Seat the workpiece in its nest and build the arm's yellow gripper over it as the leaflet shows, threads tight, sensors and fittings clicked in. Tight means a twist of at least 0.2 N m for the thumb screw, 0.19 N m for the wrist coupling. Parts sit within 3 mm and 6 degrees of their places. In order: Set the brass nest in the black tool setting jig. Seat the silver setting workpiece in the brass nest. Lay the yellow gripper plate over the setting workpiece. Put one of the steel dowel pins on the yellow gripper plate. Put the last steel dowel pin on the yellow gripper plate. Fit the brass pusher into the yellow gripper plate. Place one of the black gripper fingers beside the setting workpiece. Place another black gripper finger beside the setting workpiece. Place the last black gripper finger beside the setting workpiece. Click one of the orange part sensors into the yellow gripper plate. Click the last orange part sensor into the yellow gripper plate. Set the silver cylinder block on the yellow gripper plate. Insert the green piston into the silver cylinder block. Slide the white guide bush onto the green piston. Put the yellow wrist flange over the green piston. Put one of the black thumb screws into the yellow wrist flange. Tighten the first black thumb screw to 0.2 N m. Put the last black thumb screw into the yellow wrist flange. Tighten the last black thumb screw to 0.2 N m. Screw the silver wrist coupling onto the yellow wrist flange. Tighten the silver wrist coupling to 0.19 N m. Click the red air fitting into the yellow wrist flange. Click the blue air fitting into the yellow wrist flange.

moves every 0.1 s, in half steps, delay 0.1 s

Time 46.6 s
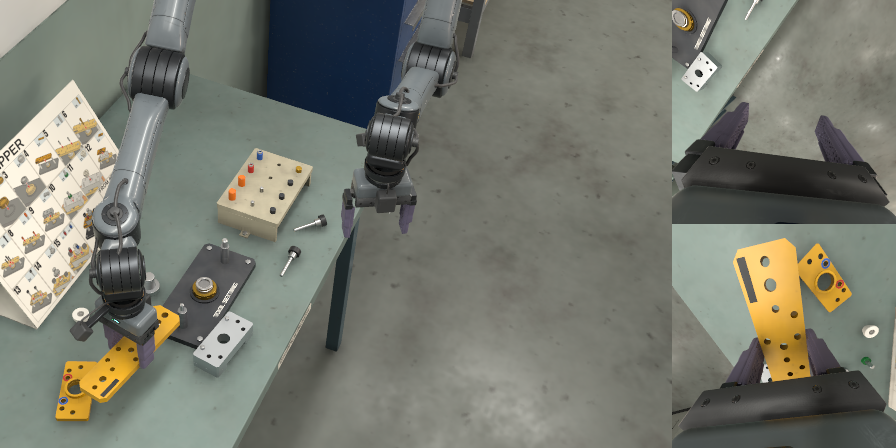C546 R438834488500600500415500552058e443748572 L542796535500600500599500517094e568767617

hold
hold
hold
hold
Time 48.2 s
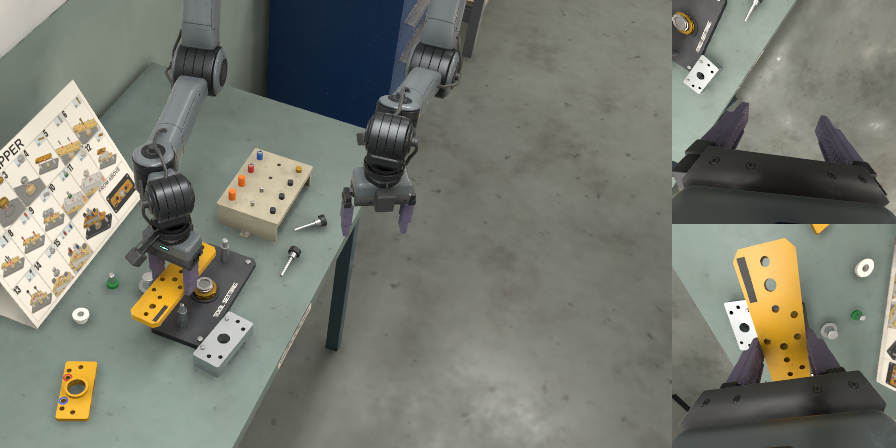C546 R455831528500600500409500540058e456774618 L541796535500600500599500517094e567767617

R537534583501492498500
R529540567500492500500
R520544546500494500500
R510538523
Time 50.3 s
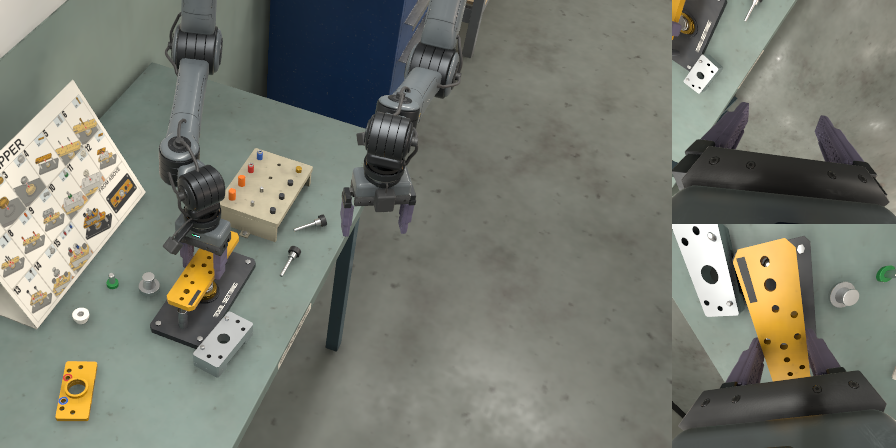C546 R463845546500600500406500534058e450776632 L541796534500600500599500517094e567767617

R500508500e496500505
R500508500e496500505
R499508502e494500501
R498510499e494500498
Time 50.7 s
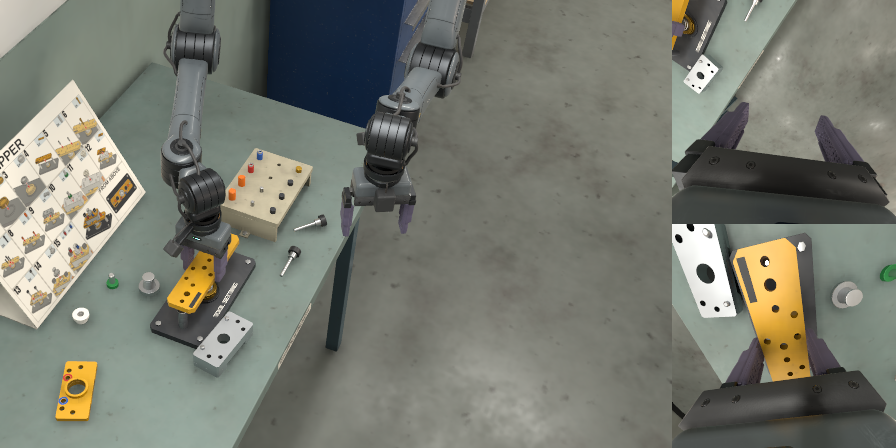C546 R463847546500600500406500534058e450776632 L541796534500600500599500517094e567767617

R501510498e494500498
R501508498e494500498
R500506500e496500499
R500508500e496500499
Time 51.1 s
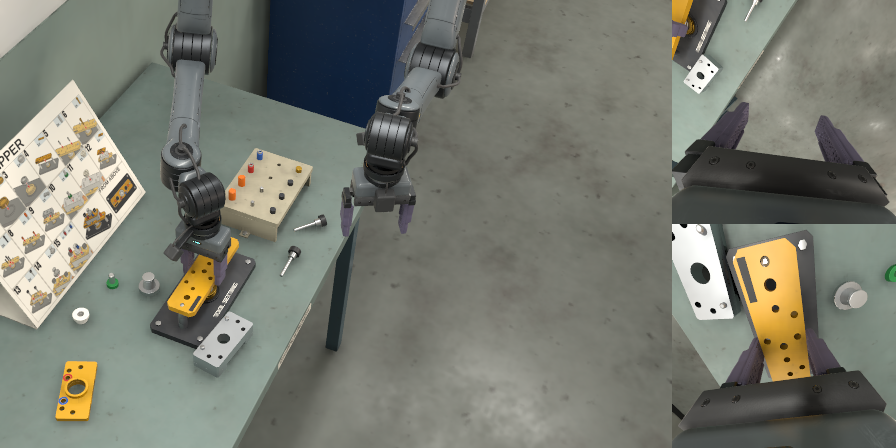C546 R463850546500600500406500534058e448776631 L541796534500600500599500517094e567767617

R500506500e496500499
Re498500499
hold
hold
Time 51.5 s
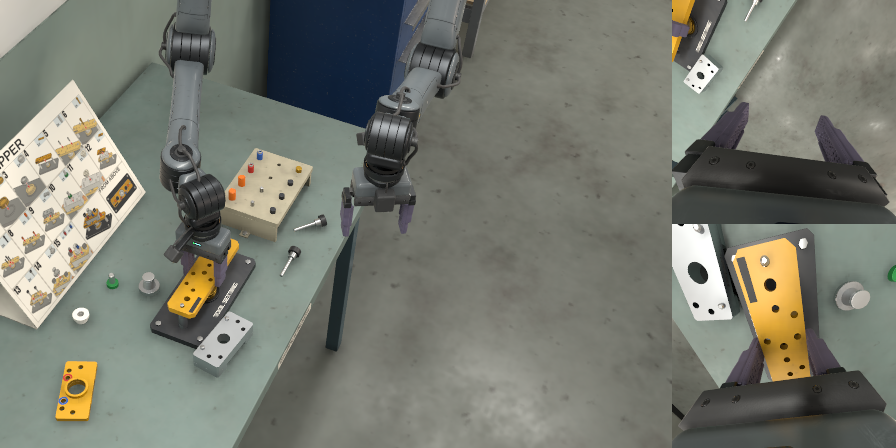C546 R463851546500600500406500534058e448776631 L541796534500600500599500517094e567767617

R498502499500500500514
R500502500500500500510
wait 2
R500502500
hold
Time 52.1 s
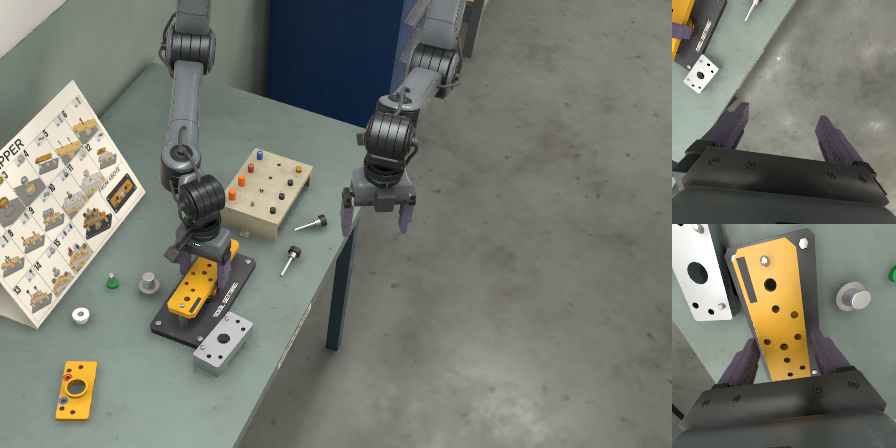C546 R463851546500600500406500534068e447776631 L541796534500600500599500517094e567767617

R500488500
R502468504
R507456520500508500500
R518454546502520501500
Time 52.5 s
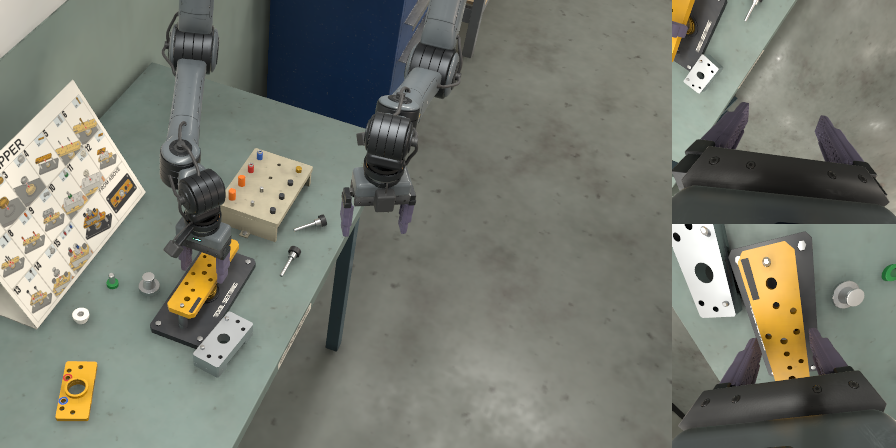C546 R464845548500600499407500536068e451776634 L541796534500600500599500517094e567767617

R525460569502530501460
R529470580500534500460
R531480584500536500460
R532486587500536500500
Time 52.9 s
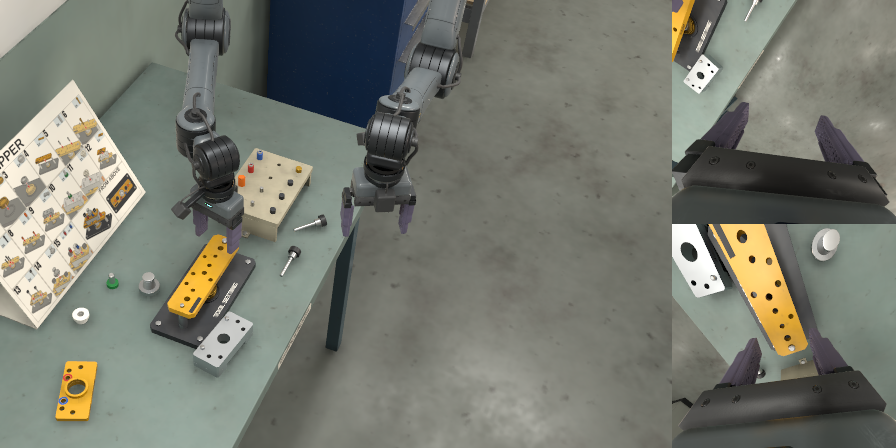C546 R470838565500600500419500558058e452774651 L541796534500600500599500517094e567767617

R532490587500534500462
R532494587501534498500
R531500584501534498500
R530506583500534500500
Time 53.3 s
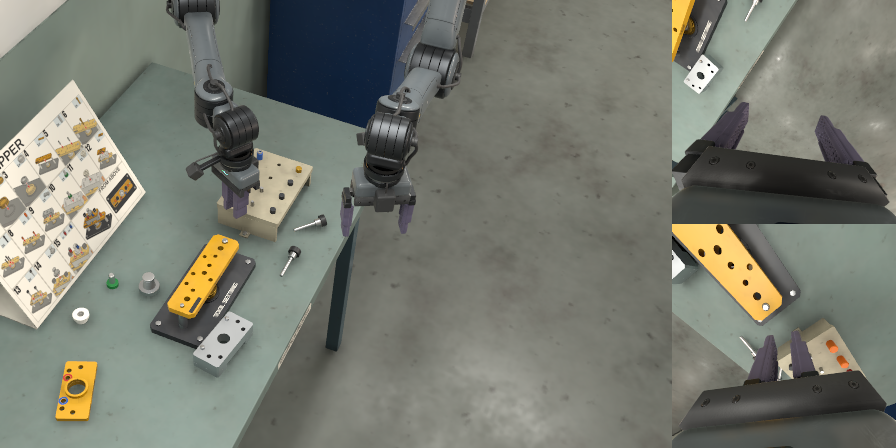C546 R477836584500600500437500578020e442769666 L541796534500600500599500517094e567767617

R527510573500532500500
R523514563501528498500
R519516545501520498500
R511520528501512498500
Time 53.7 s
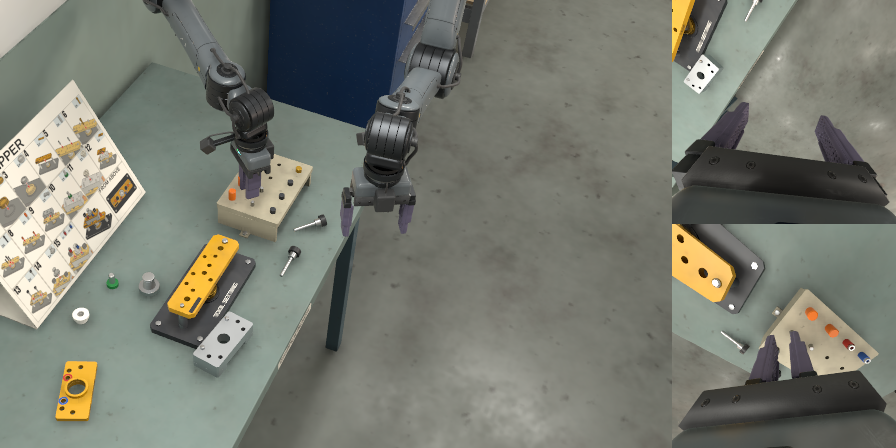C546 R482839598500600500455500589020e428764668 L541796534500600500599500517094e567767617

R505516514500506500500
R504508505500502500500
hold
hold
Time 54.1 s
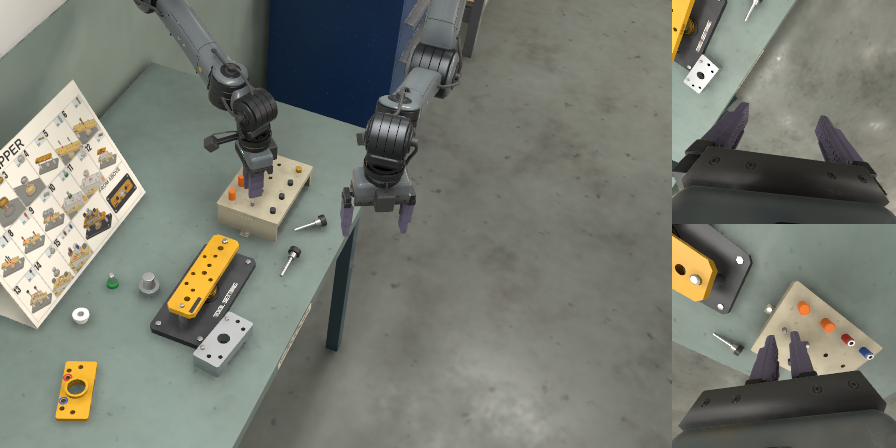C546 R482842600500600500458500591020e426764667 L541796534500600500599500517094e567767617

hold
hold
R498514499e508502503
R497530498e510504500
R500538500e506504492
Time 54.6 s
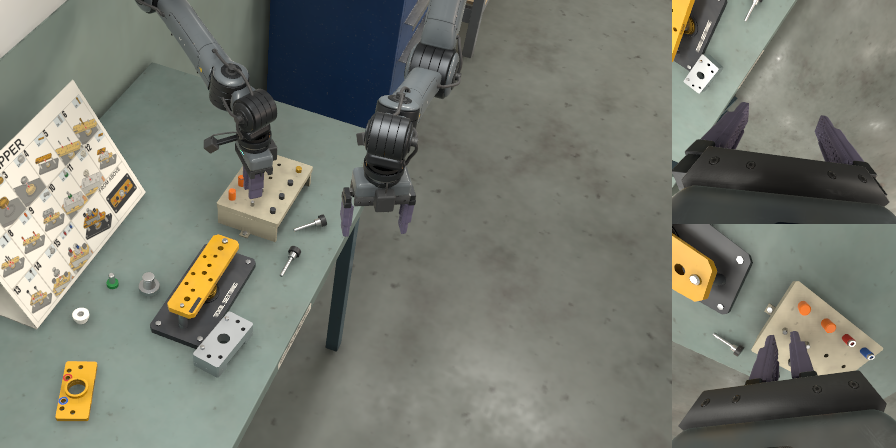C546 R482844600500600500458500591020e427764667 L541796534500600500599500517094e567767617

R498536499e501504488
R498528499e500504490
R498518499e500504493
hold
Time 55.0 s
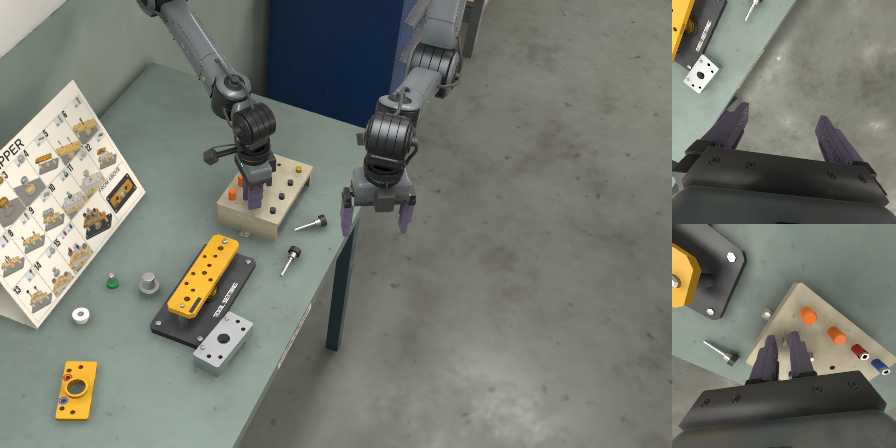C546 R482851600500600500458500591020e428765665 L541796534500600500599500517094e567767617

R500502500
R500500500500500500480
hold
hold
hold
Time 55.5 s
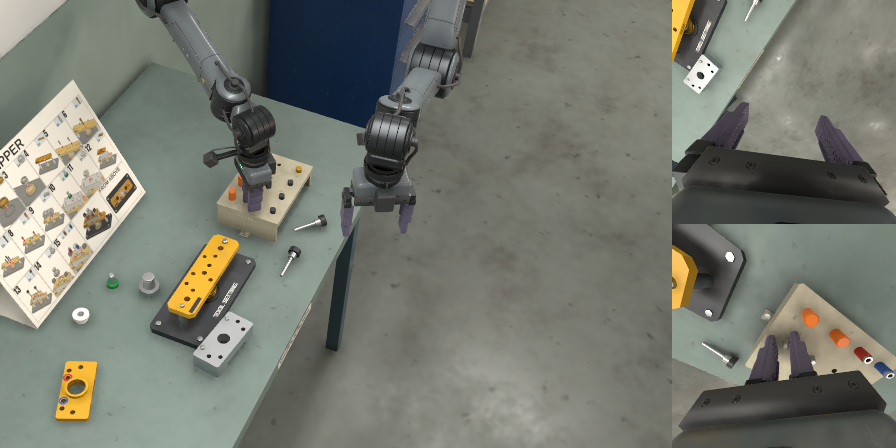C546 R482851599500600500458500591020e428765665 L541796534500600500599500517094e567767617

hold
hold
hold
hold
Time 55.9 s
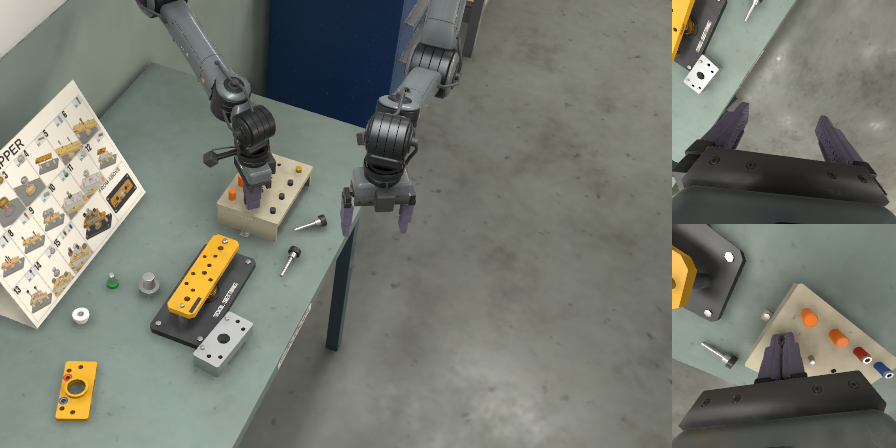C546 R482851600500600500458500591006e428765665 L541796534500600500599500517094e567767617

R501482498
R499464494
R491452478500506500500
R483450459500512500500
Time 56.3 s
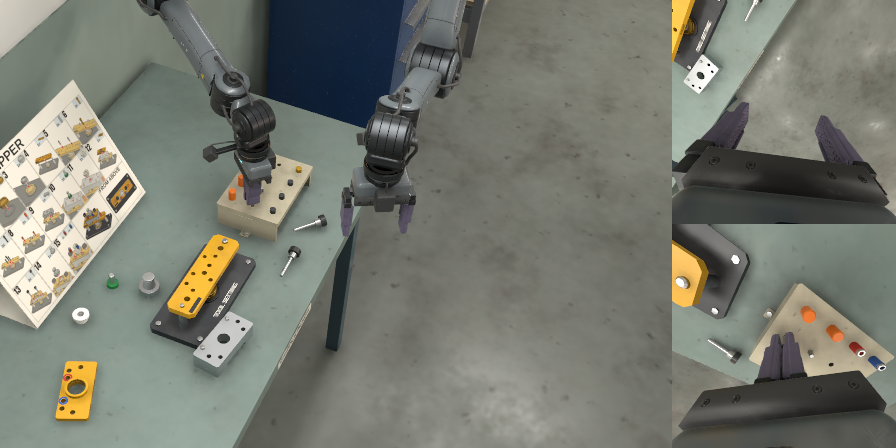C546 R481845597500600500459500591006e429765667 L541796534500600500599500517094e567767617

R474458438500516500500
R464468422500518500500
R460476414500520500500
R461482413499522502500
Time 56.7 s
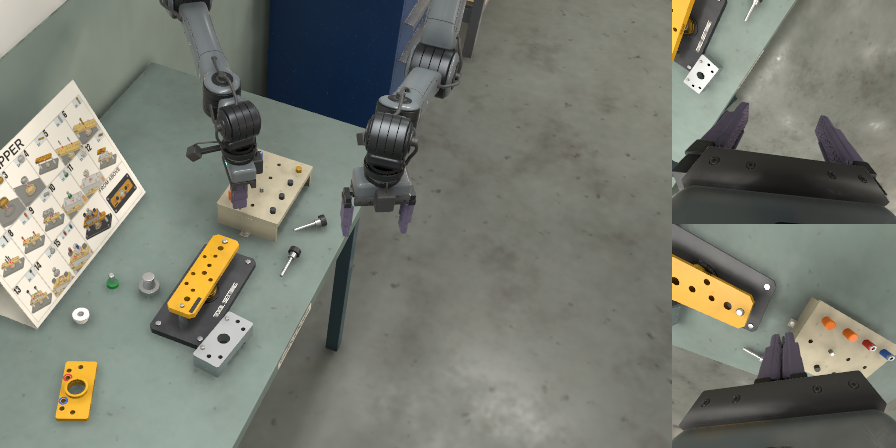C546 R474837581501600500472500596006e445769666 L541796534500600500599500517094e567767617

R461488410499522502500
R458492410502522501500
R461496410500522500500
R461498410499520502500
